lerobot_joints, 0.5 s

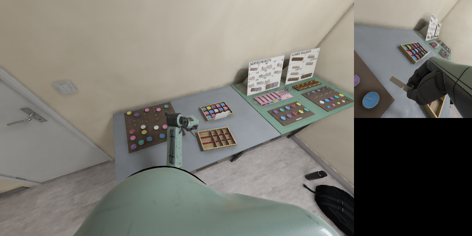R joints 21 8 121 -31 -101 38, 495 -259 940, 1 -4 -100, 29 -96 4, 0, tips 19 47 148, 30 63 150, 8 63 150, -13 51 67. Torso joints 661. Base. Head -20 52. Camera 100 -26 1635, 58 -21 -79, -34 -94 0
{"j1.pos": 21.1, "j2.pos": 8.1, "j3.pos": 121.0, "j4.pos": -30.7, "j5.pos": -100.7, "j6.pos": 38.4, "grip.pos": 0, "thumb_x.pos": 19.4, "thumb_y.pos": 46.6, "thumb_z.pos": 147.9, "index_x.pos": 30.5, "index_y.pos": 62.8, "index_z.pos": 149.8, "middle_x.pos": 7.7, "middle_y.pos": 62.8, "middle_z.pos": 149.6, "ring_x.pos": -13.5, "ring_y.pos": 51.3, "ring_z.pos": 67.4, "t1.pos": 661.5, "forward.pos": 0.0, "left.pos": 0.0, "turn_left.pos": 0.0, "pan.pos": -20.0, "tilt.pos": 51.9}

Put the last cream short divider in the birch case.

{"j1.pos": 32.6, "j2.pos": 8.1, "j3.pos": 118.6, "j4.pos": -35.2, "j5.pos": -101.6, "j6.pos": 45.3, "grip.pos": 0, "thumb_x.pos": 21.3, "thumb_y.pos": 58.8, "thumb_z.pos": 143.6, "index_x.pos": 29.0, "index_y.pos": 56.9, "index_z.pos": 147.5, "middle_x.pos": 7.9, "middle_y.pos": 57.7, "middle_z.pos": 146.5, "ring_x.pos": -13.5, "ring_y.pos": 50.9, "ring_z.pos": 67.6, "t1.pos": 661.5, "forward.pos": 0.0, "left.pos": 0.0, "turn_left.pos": 0.0, "pan.pos": -19.9, "tilt.pos": 52.0}
